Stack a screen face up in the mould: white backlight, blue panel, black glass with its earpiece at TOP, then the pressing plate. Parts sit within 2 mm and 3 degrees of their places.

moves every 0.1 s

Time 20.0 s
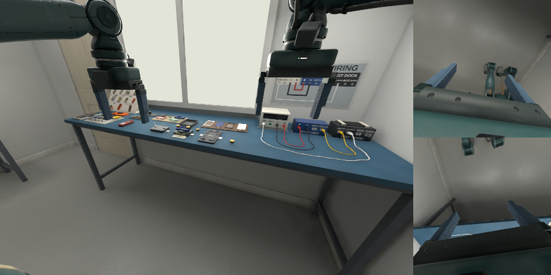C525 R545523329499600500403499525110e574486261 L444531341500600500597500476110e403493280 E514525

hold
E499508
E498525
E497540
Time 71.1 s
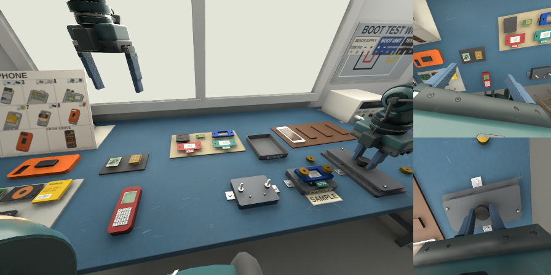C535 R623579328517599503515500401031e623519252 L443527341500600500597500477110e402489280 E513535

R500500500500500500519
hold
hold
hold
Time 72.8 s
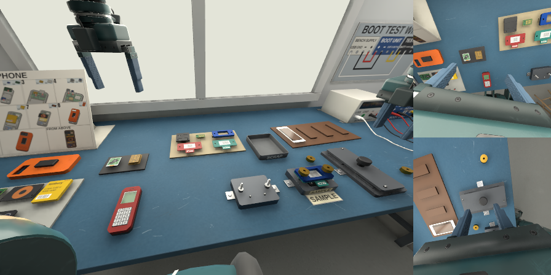C535 R623549327517599503516500401050e618509252 L443527341500600500597500477110e402489280 E513535

R500489500
R501495500
hold
R500500500
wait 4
R500501500
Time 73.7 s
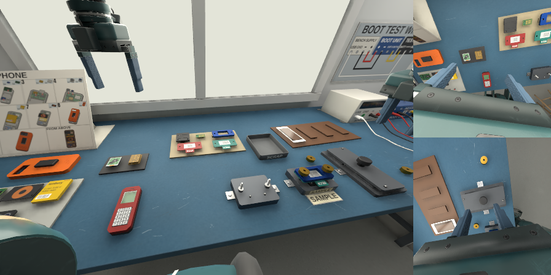C535 R623547327517599503516500401050e617508252 L443527341500600500597500477110e402489280 E513535

hold
hold
hold
hold
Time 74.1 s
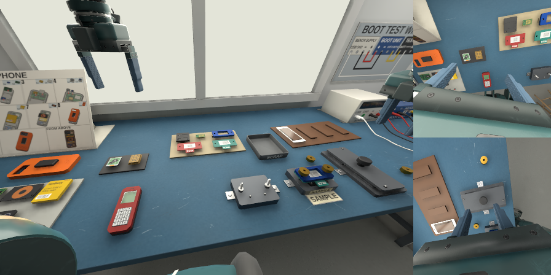C535 R623547327517599503516500401050e617508252 L443527341500600500597500477110e402489280 E513535

hold
hold
hold
hold
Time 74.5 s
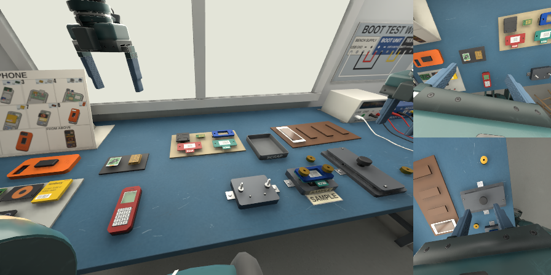C535 R623547327517599503516500401050e617508252 L443527341500600500597500477110e402489280 E513535

done
